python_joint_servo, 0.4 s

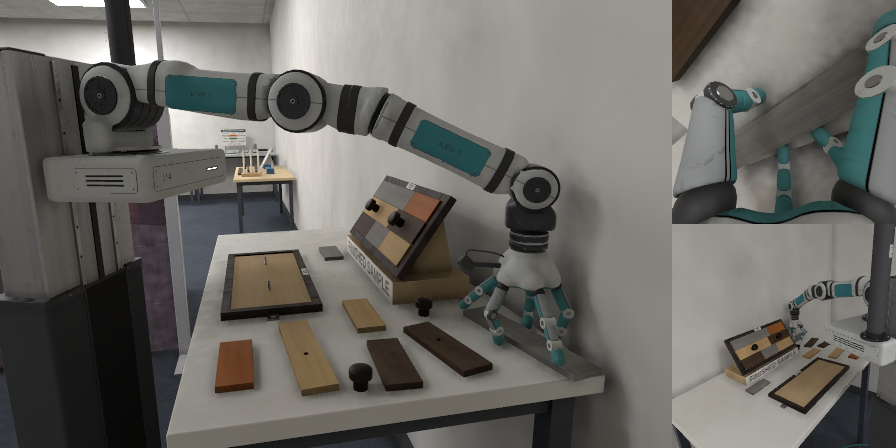R joints 3 87 29 0 64 -34, 797 -31 15, 0 0 -100, 85 52 0, 77, tips 0 -47 147, 113 -37 129, 28 38 147, -27 37 147, -113 -37 129. Torso joints 812. Base. Camera 622 -796 364, -18 96 -21, 98 18 -2
arm.servo_j([0.044, 1.515, 0.508, 0.002, 1.119, -0.593])
arm.gripper.move(0.077)
arm.move_thumb(0.000, -0.047, 0.147)
arm.move_index(0.113, -0.037, 0.129)
arm.move_middle(0.028, 0.038, 0.147)
arm.move_ring(-0.027, 0.037, 0.147)
arm.move_little(-0.113, -0.037, 0.129)
torso.move(0.812)
base.move(0.000, 0.000, 0.000)

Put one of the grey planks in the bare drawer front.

arm.servo_j([0.043, 1.516, 0.510, 0.002, 1.115, -0.592])
arm.gripper.move(0.068)
arm.move_thumb(0.000, -0.042, 0.147)
arm.move_middle(0.025, 0.034, 0.147)
arm.move_ring(-0.024, 0.033, 0.147)
